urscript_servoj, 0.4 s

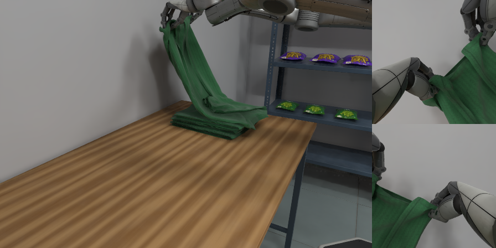R joints 87 25 -57 46 29 -47 53, 983 -114 451, 55 0 -84, 84 0 55, 0, tips 17 43 135, 26 59 136, 7 58 137, -11 52 131. L joints 100 30 -103 53 46 -30 81, 974 68 424, 54 -6 -84, -83 9 -54, 1, tips 18 -46 132, 25 -63 135, 6 -64 136, -11 -57 132. Torso joints 749. Base. Camera 258 1124 475, 48 -80 -36, -86 -52 0
servoj([1.5202, 0.4393, -0.9930, 0.8039, 0.5051, -0.8219, 0.9209]) # right
rq_move(255) # right
set_thumb([0.017, 0.043, 0.135]) # right
set_index([0.026, 0.059, 0.136]) # right
set_middle([0.007, 0.058, 0.137]) # right
set_ring([-0.011, 0.052, 0.131]) # right
servoj([1.7514, 0.5297, -1.7895, 0.9208, 0.8010, -0.5278, 1.4065]) # left
rq_move(253) # left
set_thumb([0.018, -0.046, 0.132]) # left
set_index([0.025, -0.063, 0.135]) # left
set_middle([0.006, -0.064, 0.136]) # left
set_ring([-0.011, -0.057, 0.132]) # left
set_torso([0.749])
set_base([0.000, 0.000, 0.0000])

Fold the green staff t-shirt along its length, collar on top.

servoj([1.5026, 0.4161, -0.9933, 0.7738, 0.5436, -0.8300, 0.8888]) # right
rq_move(254) # right
set_thumb([0.018, 0.055, 0.131]) # right
set_index([0.024, 0.051, 0.133]) # right
set_middle([0.007, 0.052, 0.134]) # right
servoj([1.7366, 0.4999, -1.8294, 0.8853, 0.8907, -0.5058, 1.3585]) # left
rq_move(255) # left
set_thumb([0.019, -0.061, 0.126]) # left
set_index([0.023, -0.052, 0.131]) # left
set_middle([0.006, -0.056, 0.133]) # left
